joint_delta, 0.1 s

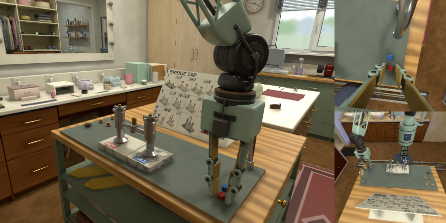R joints 33 58 82 0 40 -33, 794 -502 900, 0 0 -100, -1 -100 0, 34. Torso joints 233. Camera 323 -681 1257, 75 59 -30, 63 -78 4

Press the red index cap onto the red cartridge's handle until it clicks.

R500501499500500500475
